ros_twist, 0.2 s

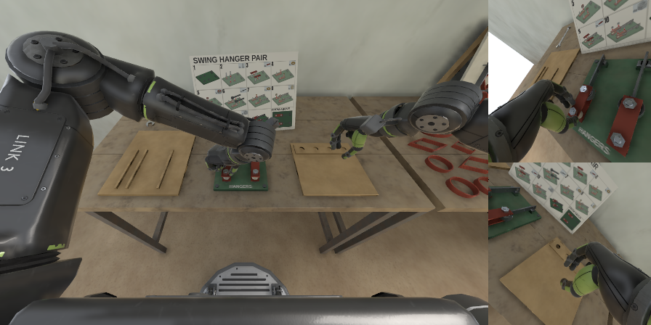R 435 -287 120, 0 -1 -100, 97 25 -1, 24, tips 15 27 124, 24 66 125, 6 66 125, -10 40 66, -21 39 59. L 414 55 55, 3 4 -100, -60 -80 -5, 23, tips 14 -28 125, 24 -65 125, 7 -66 125, -10 -40 66, -22 -39 60. Base. Head 0 50. Camera 99 -2 463, 64 0 -77, 0 -100 0

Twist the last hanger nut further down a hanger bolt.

right_twist: {linear: {x: 0.000, y: 0.000, z: 0.000}, angular: {x: 0.00, y: 0.00, z: 0.00}}
right_gripper: {position: 0.024}
right_thumb: {thumb_x: 0.000, thumb_y: 0.000, thumb_z: 0.000}
right_index: {index_x: 0.000, index_y: 0.000, index_z: 0.000}
right_middle: {middle_x: 0.000, middle_y: 0.000, middle_z: 0.000}
right_ring: {ring_x: 0.000, ring_y: 0.000, ring_z: 0.000}
right_little: {little_x: 0.000, little_y: 0.000, little_z: 0.000}
left_twist: {linear: {x: -0.001, y: -0.001, z: -0.006}, angular: {x: 0.00, y: 0.00, z: 0.00}}
left_gripper: {position: 0.012}
left_thumb: {thumb_x: 0.004, thumb_y: -0.030, thumb_z: 0.000}
left_index: {index_x: 0.000, index_y: 0.025, index_z: 0.000}
left_middle: {middle_x: 0.000, middle_y: 0.020, middle_z: 0.000}
left_ring: {ring_x: 0.000, ring_y: 0.000, ring_z: 0.000}
left_little: {little_x: 0.000, little_y: 0.000, little_z: 0.000}
cmd_vel: {linear: {x: 0.000, y: 0.000}, angular: {z: 0.00}}
head: {pan: 0.00, tilt: 0.00}
